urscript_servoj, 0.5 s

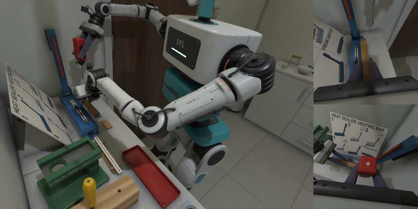R joints 44 100 -40 115 104 -53 -9, 468 -408 284, 56 26 -79, 42 -91 0, 42. L joints 56 -8 -72 71 -127 57 -3, 466 -258 101, 18 -61 -77, -96 -29 0, 29. Torso joints 375. Base. Camera 499 519 599, -41 -73 -55, -90 42 12
servoj([0.7647, 1.7486, -0.6957, 2.0027, 1.8131, -0.9282, -0.1502]) # right
rq_move(172) # right
servoj([0.9793, -0.1419, -1.2632, 1.2359, -2.2241, 1.0029, -0.0513]) # left
rq_move(197) # left
set_torso([0.375])
set_base([0.000, 0.000, 0.0000])

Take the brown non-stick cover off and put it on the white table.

servoj([0.7653, 1.7498, -0.6938, 2.0048, 1.8125, -0.9294, -0.1477]) # right
rq_move(192) # right
servoj([0.8241, -0.1587, -1.4036, 1.3986, -2.5054, 1.0019, 0.2529]) # left
rq_move(253) # left
set_base([0.000, 0.000, 0.0002])
